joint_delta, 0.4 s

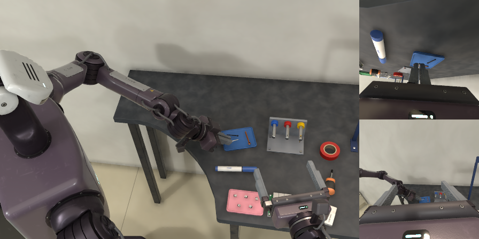R joints 18 70 5 97 -56 53 -119, 511 -281 1204, 31 95 -7, 95 -31 -9, 110. L joints 50 41 -78 102 -24 -50 -87, 573 72 841, 68 -17 -71, 22 97 -1, 5. Torso joints 731. Camera 163 -643 2042, 21 58 -79, 88 -46 -11

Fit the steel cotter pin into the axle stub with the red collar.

L445464698513287484796495
